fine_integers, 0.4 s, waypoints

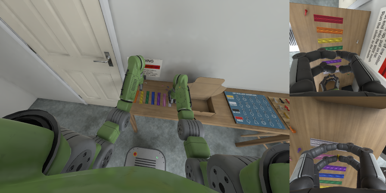R 561 -162 35, 2 0 -100, -99 -14 -2, 0, tips 18 -8 130, 18 5 130, -18 9 131, -18 -9 132. L 582 110 167, 22 0 -98, 98 0 22, 0, tips 0 0 146, 18 -11 108, -18 -11 109, -18 11 109. Base. Camera 104 9 748, 54 7 -84, 13 -99 0
56087,-16186,3473,-23602,20524,-275,0,1842,-793,12982,1842,518,13013,-1842,896,13130,-1842,-862,13170,58229,10982,16718,21031,21003,2325,0,30,-43,14644,1842,-1103,10823,-1842,-1141,10858,-1842,1144,10868,0,0,0

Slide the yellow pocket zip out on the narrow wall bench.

55059,-15797,3606,-28664,12693,-371,0,1842,-712,12947,1842,330,12906,-1842,449,12858,-1842,-364,12910,58222,10983,16730,21025,20997,2339,0,29,8,14596,1842,-1088,10807,-1842,-1150,10893,-1842,1150,10887,-10,0,0
